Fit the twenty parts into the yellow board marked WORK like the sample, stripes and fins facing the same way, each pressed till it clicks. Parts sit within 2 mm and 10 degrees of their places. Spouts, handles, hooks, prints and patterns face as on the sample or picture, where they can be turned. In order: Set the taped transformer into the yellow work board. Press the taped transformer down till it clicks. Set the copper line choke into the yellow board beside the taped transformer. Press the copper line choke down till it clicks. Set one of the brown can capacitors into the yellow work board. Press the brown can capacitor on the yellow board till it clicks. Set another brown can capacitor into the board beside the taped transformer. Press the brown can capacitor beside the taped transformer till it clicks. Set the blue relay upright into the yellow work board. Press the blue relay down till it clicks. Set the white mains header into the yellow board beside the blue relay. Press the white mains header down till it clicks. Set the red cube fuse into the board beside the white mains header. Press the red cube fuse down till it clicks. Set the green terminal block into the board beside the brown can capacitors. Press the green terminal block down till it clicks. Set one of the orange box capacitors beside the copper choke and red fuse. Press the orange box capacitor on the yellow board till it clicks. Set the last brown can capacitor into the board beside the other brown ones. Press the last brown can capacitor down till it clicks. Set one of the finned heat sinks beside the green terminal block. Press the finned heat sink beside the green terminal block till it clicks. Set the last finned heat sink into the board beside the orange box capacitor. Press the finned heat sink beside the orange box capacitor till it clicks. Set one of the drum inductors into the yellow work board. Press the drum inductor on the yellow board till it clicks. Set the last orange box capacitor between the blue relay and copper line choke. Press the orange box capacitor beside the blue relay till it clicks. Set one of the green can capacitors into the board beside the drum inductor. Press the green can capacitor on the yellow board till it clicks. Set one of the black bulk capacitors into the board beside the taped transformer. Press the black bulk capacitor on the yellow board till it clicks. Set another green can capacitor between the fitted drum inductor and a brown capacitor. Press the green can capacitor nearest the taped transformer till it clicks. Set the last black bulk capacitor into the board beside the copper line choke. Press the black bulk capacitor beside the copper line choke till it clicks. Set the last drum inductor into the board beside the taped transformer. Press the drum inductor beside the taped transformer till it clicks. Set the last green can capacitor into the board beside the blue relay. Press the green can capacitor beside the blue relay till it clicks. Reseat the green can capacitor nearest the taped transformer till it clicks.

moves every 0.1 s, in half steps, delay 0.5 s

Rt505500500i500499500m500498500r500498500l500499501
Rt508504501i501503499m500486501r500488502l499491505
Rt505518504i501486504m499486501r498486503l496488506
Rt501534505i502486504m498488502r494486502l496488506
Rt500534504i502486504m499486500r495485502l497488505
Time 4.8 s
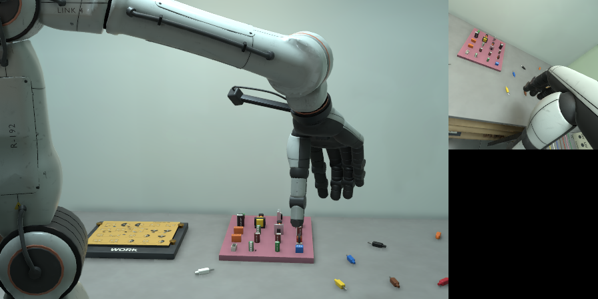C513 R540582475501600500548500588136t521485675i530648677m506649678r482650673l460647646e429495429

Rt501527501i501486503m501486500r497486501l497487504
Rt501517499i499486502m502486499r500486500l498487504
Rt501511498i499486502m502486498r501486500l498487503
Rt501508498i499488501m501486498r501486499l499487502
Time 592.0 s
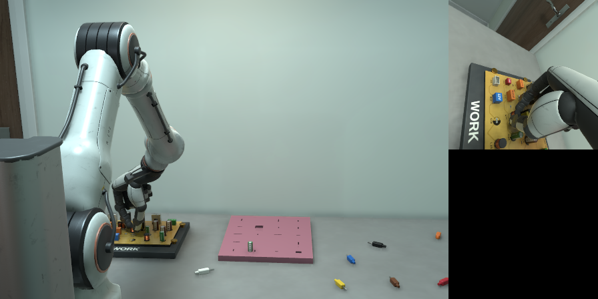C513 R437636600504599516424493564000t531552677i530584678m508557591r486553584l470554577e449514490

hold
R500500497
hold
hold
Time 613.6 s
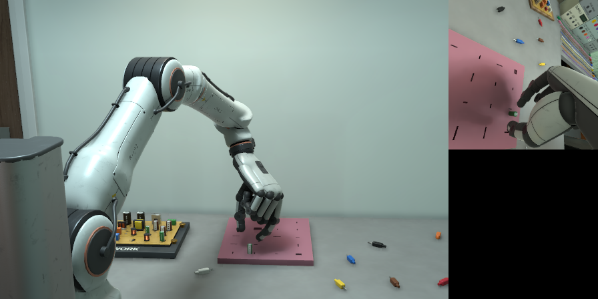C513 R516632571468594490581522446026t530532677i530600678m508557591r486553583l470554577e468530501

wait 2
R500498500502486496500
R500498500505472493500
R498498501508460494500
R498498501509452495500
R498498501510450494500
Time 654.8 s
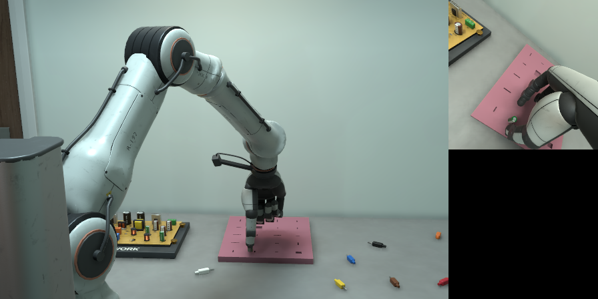C513 R519639575496598479508521597018t530537678i530597679m508557591r486553583l470554577e473516483

hold
Rt500501500
Rt501500500
Rt502499500
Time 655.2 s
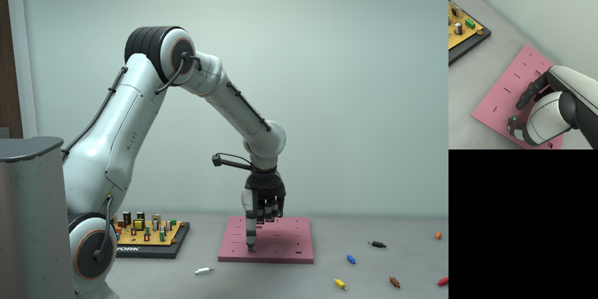C513 R519639575496598479508521597010t530540677i530587678m508557591r486553583l470554577e473516483

Rt502498501
R499494498t500499501
R499488498t499500500
R499482496506500500500
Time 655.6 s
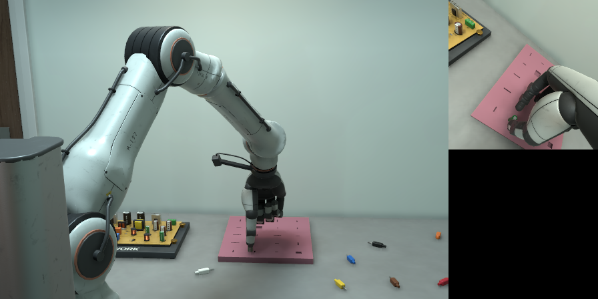C513 R519639575496598479508521597009t530541677i530586678m508557591r486553583l470554577e473516483

R497480490519502497500
R497484484527502495500t499500500
R497490484527502495500
R498498486526502497500
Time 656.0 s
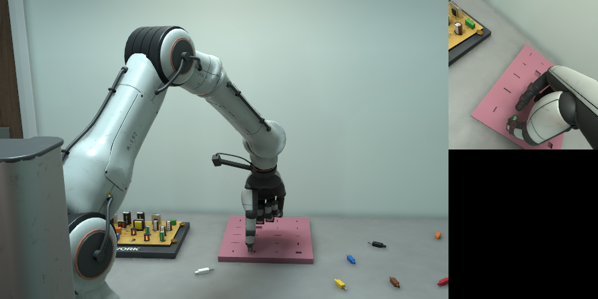C513 R519638575496598479508521597011t531539678i530586678m508557591r486553583l470554577e473516483

R497500487524502498500
R498500486522502498500
R498498486523502496500
R497498487524502498500
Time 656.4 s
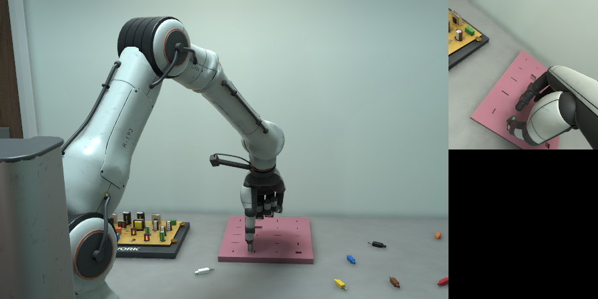C513 R518635574498600493509507599010t530540677i530586678m508557591r486553583l470554577e470510476

R500498487526502497500
R501498492519502497500
R499500496
hold
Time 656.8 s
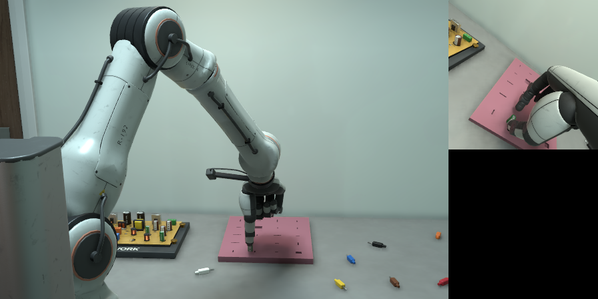C513 R518635572501599511510489599010t530540677i530586678m508557591r486553583l470554577e469508471

hold
hold
hold
R499508498502500499500
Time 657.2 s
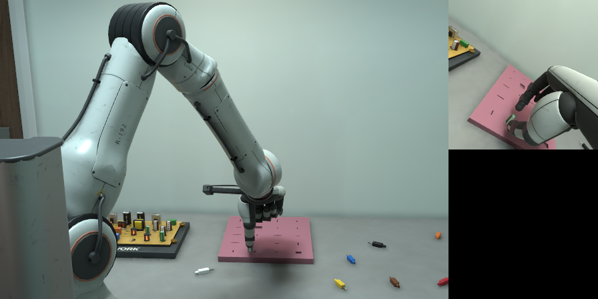C513 R518635571503597526512474596010t530540677i530586678m508557591r486553583l470554577e470507469

R499516498
R499520498
R500514500
R498512501
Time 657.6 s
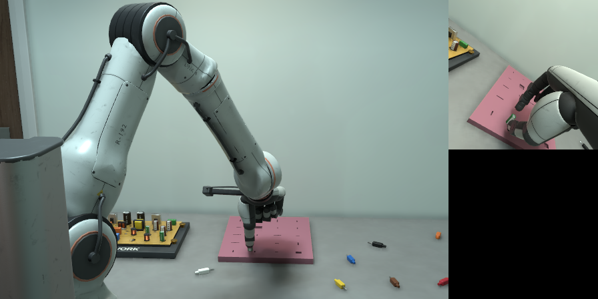C513 R518635571503597525512474596010t530540677i530586678m508557591r486553583l470554577e470507469

R498508501502502499500
R499506498
R499504498
R499506498
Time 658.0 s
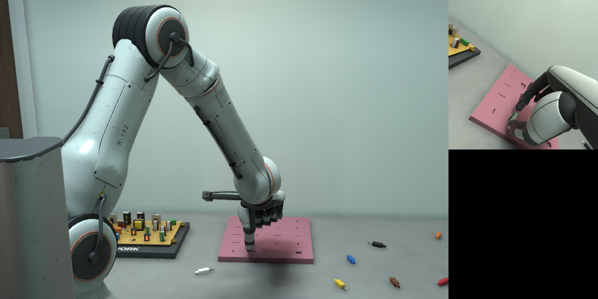C513 R518638571503597526511474596010t530540677i530586678m508557591r486553583l470554577e472508471

R499508498t500499500i499500499
Rt500498500i499499499
R499508498t500497500
Rt501495500i499496498
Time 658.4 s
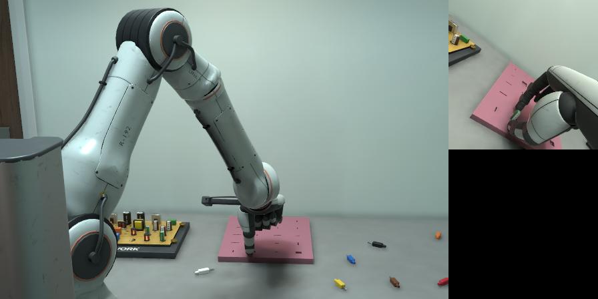C513 R518640572504596527512473596009t530541677i530586678m508557591r486553583l470554577e472509472

R499508498t502494500i500495498
Rt502494501i501494498
Rt502494502i502493499
Rt502498503i501494500
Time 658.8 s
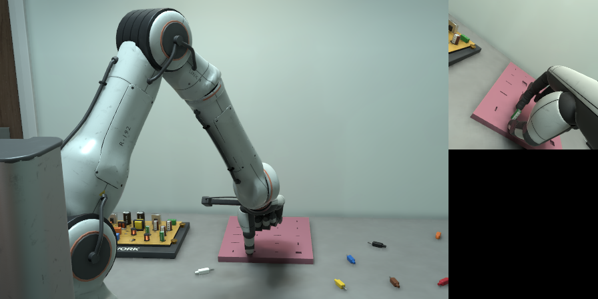C513 R518640572504596526512474596010t530541677i529588678m508557591r486553583l470554577e472509472

Rt502501502i500494500
Rt502502502
Ri498492498
Rt502500500i497491497
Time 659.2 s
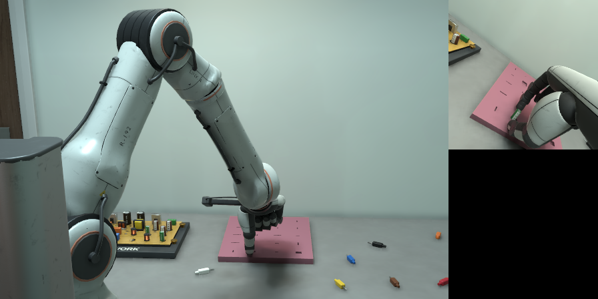C513 R518640572504596526512473596011t531540676i530586677m508557591r486553583l470554577e472509472

Rt501497498i497493497
Rt501493497i498495498
Rt501492497
Rt501489499i501495498
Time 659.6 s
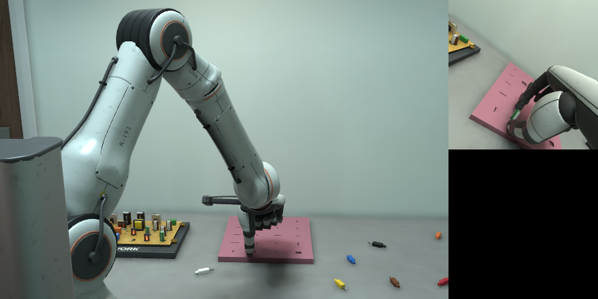C513 R518640572504596526512473596009t532542678i531587679m508557591r486553583l470554577e472509472

Rt501488501i503495498
Rt501494503
Rt501498503i502496498
Rt501498503i501496499
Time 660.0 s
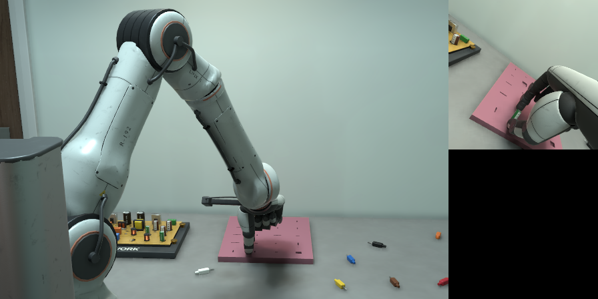C513 R518641572504596527512473596009t532541675i528587678m508557591r486553583l470554577e472510473

Ri499496500
Rt500497501i498495500
Ri497495500
Rt499497501i497494499
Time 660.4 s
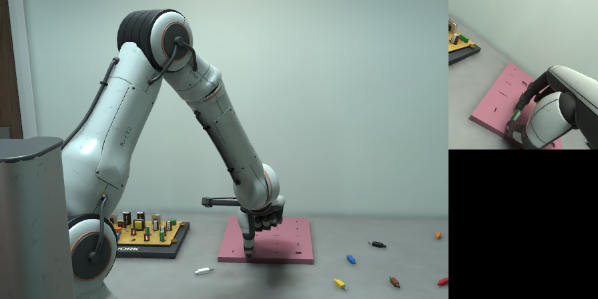C513 R518641572504596527512473595012t533538675i531586678m508557591r486553583l470554577e472509472

Ri497494498
Ri498496498
Ri501499499
Ri503501499
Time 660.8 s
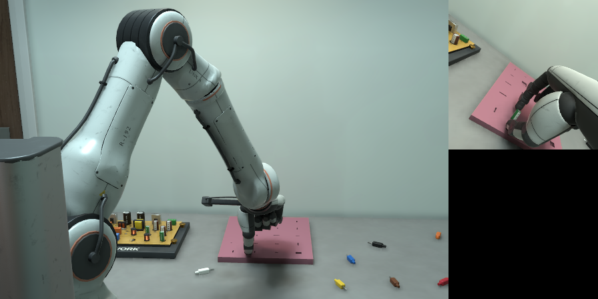C513 R518640572504596526512473596011t533540676i530586679m508557591r486553583l470554577e472509472

hold
Ri503499499
Ri502496499
Ri501494499
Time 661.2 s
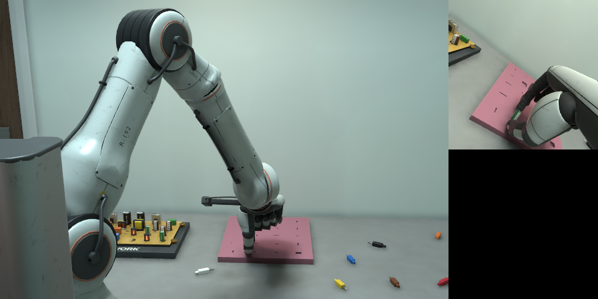C513 R518640572504596526512473596011t533540677i527587679m508557591r486553583l470554577e472509472

Ri499492499
Ri497493499
Ri497493499
Ri497493499
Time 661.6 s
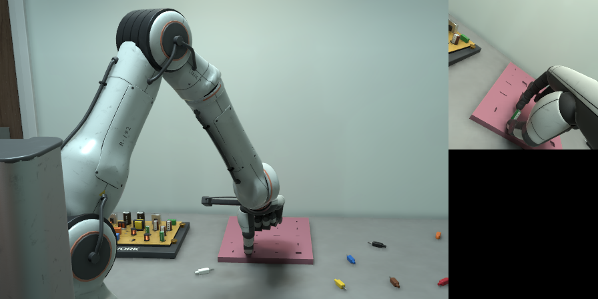C513 R518640572504596526512473596011t533541676i531588678m508557591r486553583l470554577e472509472

Ri497493498
Ri499495498
Rt501497501i501499499
Ri503501500
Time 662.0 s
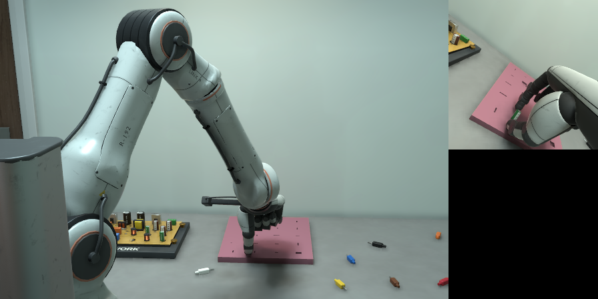C513 R518640572504596526512473596011t532540677i530586678m508557591r486553583l470554577e472509472

Ri503502500
Ri503501499
Ri503500499
Ri501497499
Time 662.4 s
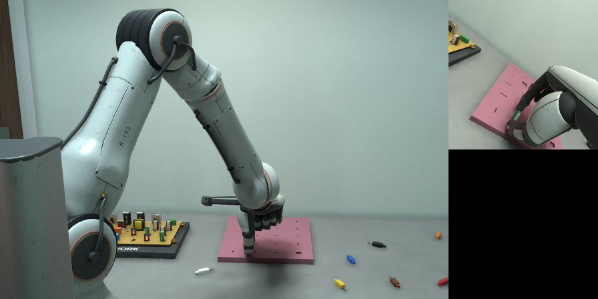C513 R518640572504596526512473596011t532540677i528586679m508557591r486553583l470554577e472509472

Rt499495501i498495499
Ri496493499
Ri496492499
Ri497492499
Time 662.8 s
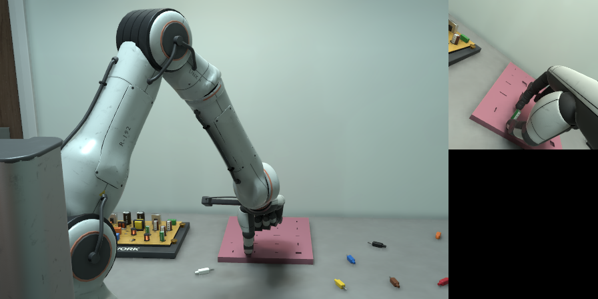C513 R518640572504596526512474596011t533541677i532589678m508557591r486553583l470554577e472509472

hold
Ri500493498
Ri502496498
Ri503500499
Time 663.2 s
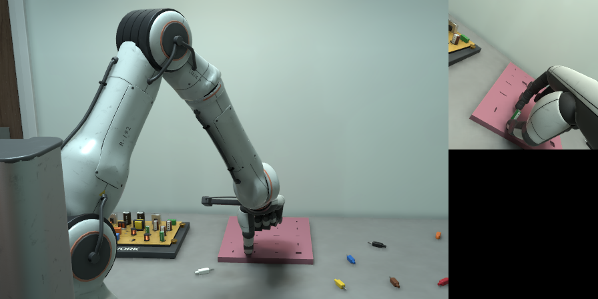C513 R518640572504596526512473596010t532540677i530587678m508557591r486553583l470554577e472509472

Ri503502499
Rt500497501i503501499
Ri501499499
Ri499497500
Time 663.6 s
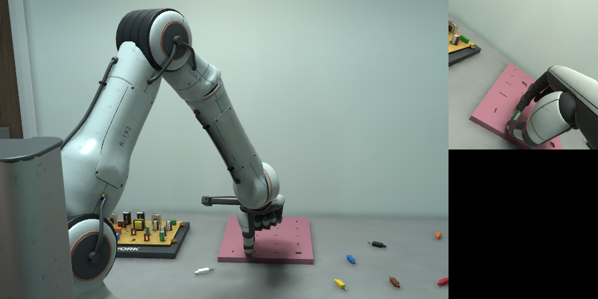C513 R518640572504596526512473596011t533539677i529586679m508557591r486553583l470554577e472509472

Ri497495500
Ri497494500
Ri497494500
Ri497493499
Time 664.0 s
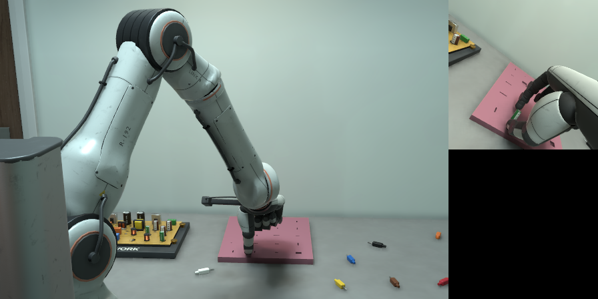C513 R518640572504596526512474596011t533541677i532588678m508557591r486553583l470554577e472509472

Ri499493497
Ri501498498
Ri503502499
Ri503501499
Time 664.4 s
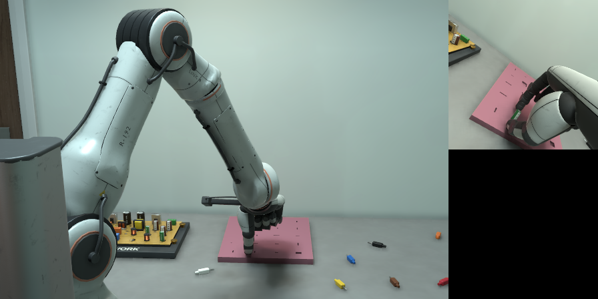C513 R518640572504596526512473596010t533540677i529587679m508557591r486553583l470554577e472509472

Rt499496500i503499499
Ri502496499
Ri500495499
R499506498497498500500t494496501i499498500
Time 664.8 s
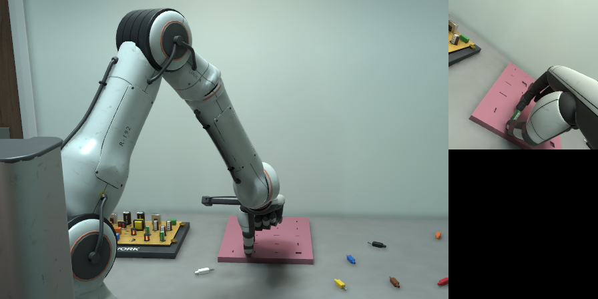C513 R518640572504596526512474596011t533540677i529587678m508557591r486553583l470554577e472509472

R499502498493498501500t494497501i499498500
R497500497490500501500i498498500
R500496497488500502500t495497501
R502494499487500500500t496497501
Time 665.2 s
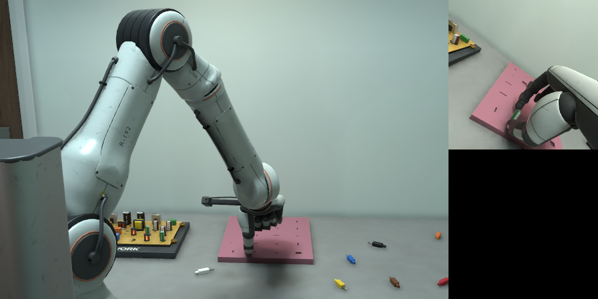C513 R518640572504596526512473596011t533540676i532587678m508557591r486553583l470554577e472509472

R500494500489500499500t496499501i499497499
R500494500492500499500t497500500i499496499
Rt497500500
Rt497500500
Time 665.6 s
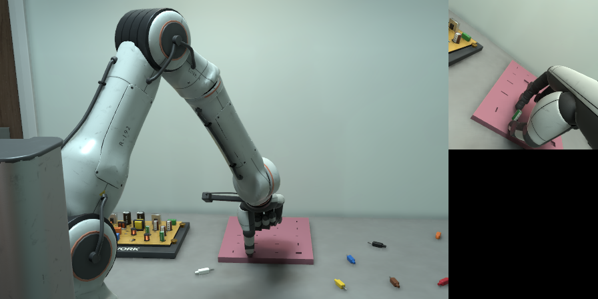C513 R518640571502598519512481597013t527538677i530588678m508557591r486553583l470554577e471509472

R497496497500500500500t497500500
Ri501497499
R499498498t498501500
Rt501502501i501497499
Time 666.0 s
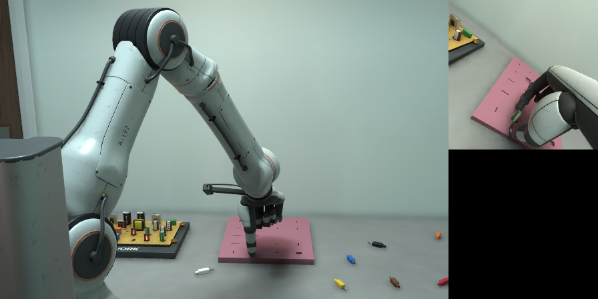C513 R518640571502599513512487598013t523537678i529587678m508557591r486553583l470554577e471509473

Rt502503501
Rt505506500i500499500
Rt505508499i499500500
Rt506508499
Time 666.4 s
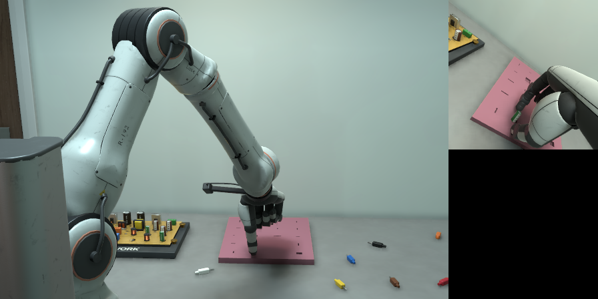C513 R518640571502599513512487598013t520537678i530585678m508557591r486553583l470554577e470509473

Rt505507499i499501500
R500498497t504505500i499502501
hold
Rt502506499i501500500
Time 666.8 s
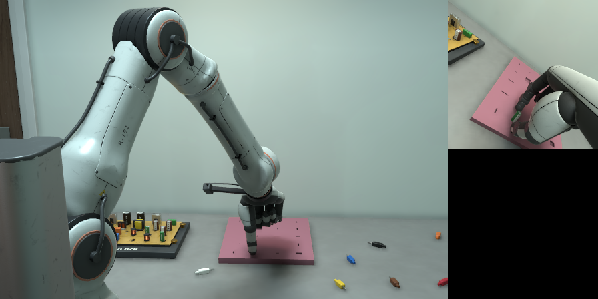C513 R518640571502599513512487598007t524543678i530585678m508557591r486553583l470554577e470509473

Rt502507498
Rt502505499
Rt501504499i500498500
Rt501503499i499497499
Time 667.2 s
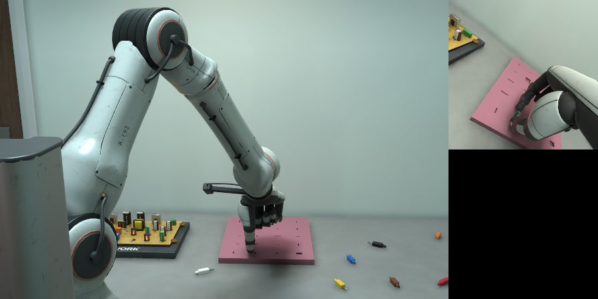C513 R518640571502599513512487598001t529549678i529587679m508557591r486553583l470554577e471509473

Rt501500500i499496499
Rt500498500
Rt500497500i500496499
R500500500t500496500
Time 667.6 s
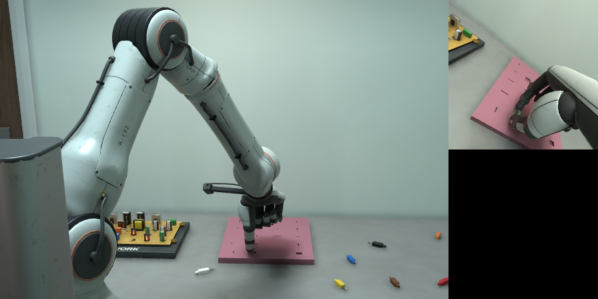C513 R518640571502599513512487598000t530552677i530587678m508557591r486553583l470554577e470509473

Rt498501500i501500500
Rt499503500i501501500
Rt500504500i501503500
Rt501505500i500502500
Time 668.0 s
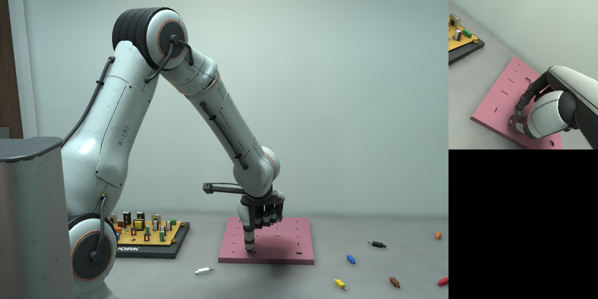C513 R518640571502599513512487598000t531550677i529586678m508557591r486553583l470554577e470509473

Rt501505499i499500500
Rt501505499i500495499
Rt501501499
Rt501498500i501494498
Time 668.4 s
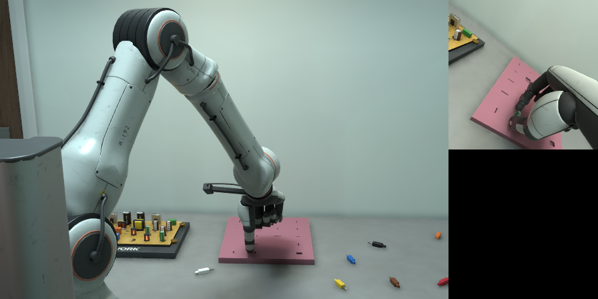C513 R518640571502599513512487598000t530550677i530587678m508557591r486553583l470554577e471509473

R499498498t500495500
Rt500495500i500494498
Rt500497500
Rt498502500
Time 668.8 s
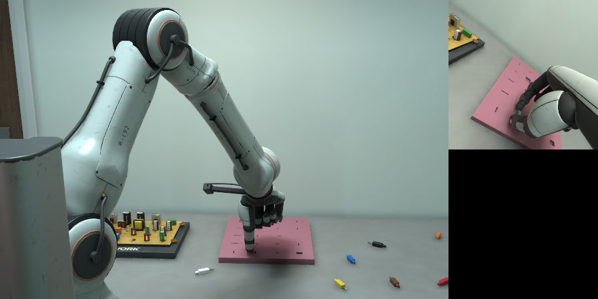C513 R518640571502599513512487598000t531552677i531586678m508557591r486553583l470554577e471509473

Rt498504500
Ri500496499
Rt499505499
Rt501507499
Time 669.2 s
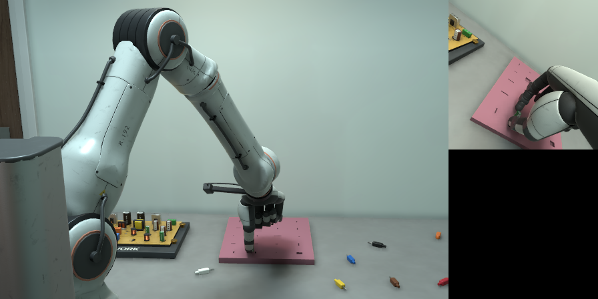C513 R518640572502599513512487598002t532547677i531583677m508557591r486553583l470554577e471509473

Rt502508498
hold
Rt501505498
R500496500t501504499
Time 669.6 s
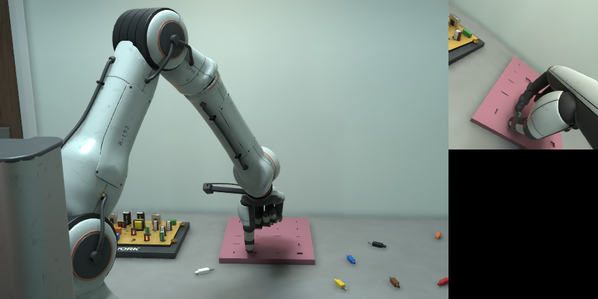C513 R518640572502599513512487598000t530549678i532582677m508557591r486553583l470554577e471509473

R501494502
R501494502
R498494501t496498500
R498494501t496496501i500497499
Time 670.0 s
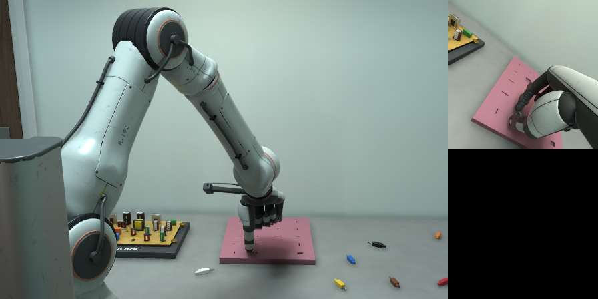C513 R518640571502599513512487598000t532552677i532583677m508557591r486553583l470554577e471509473

R500494500t496494501i500497499
hold
Rt500499500
Rt500503500
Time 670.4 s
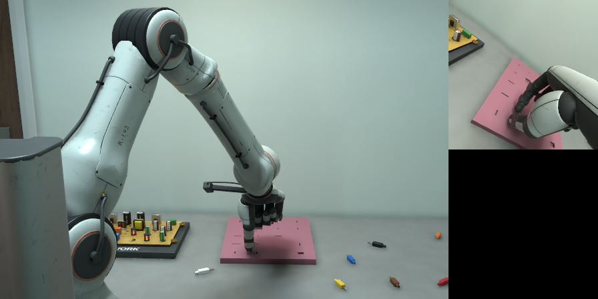C513 R518639572502599513512487598000t532552677i531580676m508557591r486553583l470554577e470509473

hold
hold
Rt501503499
Ri500503500
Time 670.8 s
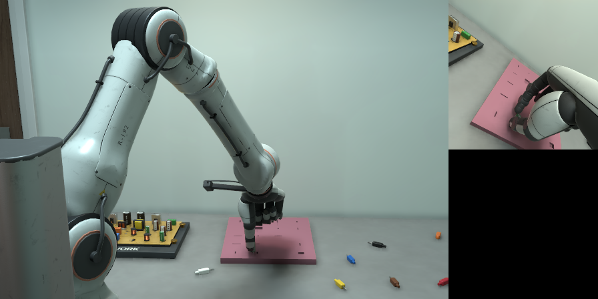C513 R518638572502599513512487598000t529547678i531578675m508557591r486553583l470554577e470509473

Rt501501499i499503500
Rt501501499
Ri500503500
Rt501500499
